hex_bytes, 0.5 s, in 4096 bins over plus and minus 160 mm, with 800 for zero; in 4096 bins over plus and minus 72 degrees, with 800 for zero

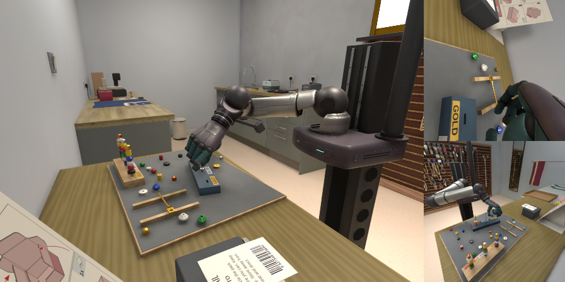R -44 261 586, -43 90 8, -36 -9 -93, 13, tips 18 27 107, 18 67 108, 7 43 74, -10 40 66, -21 39 60. Base. Camera 334, -1 30 96, 100 2 0

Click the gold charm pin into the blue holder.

7EBA278EA89198D972DC7800800800800800800800800800800800800800800800800800800
